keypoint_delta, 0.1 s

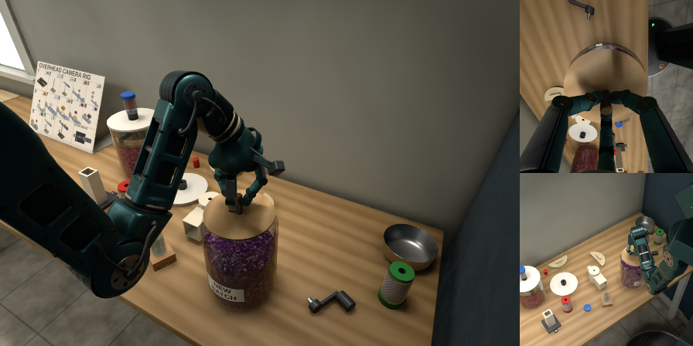R -42 412 478, 0 100 0, -94 0 -34, 10, tips 0 -14 152, 11 6 152, -11 6 152. Base. Camera 671, 0 58 81, 100 0 0

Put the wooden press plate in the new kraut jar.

R500507499490500496509500503t500514492i484489489m515491490 B500500500
